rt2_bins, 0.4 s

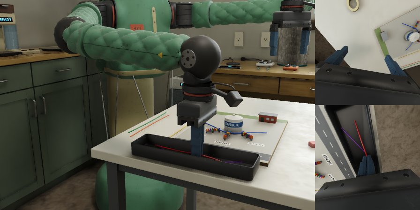R 1057 -200 773, 0 0 -100, 63 -78 0, 0. L 856 233 960, 0 0 -100, 0 -100 0, 110. Camera 1622 -516 1048, -90 35 -25, 37 93 -1

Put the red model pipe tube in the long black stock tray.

0 131 130 121 127 128 128 229 128 128 128 128 128 128 0
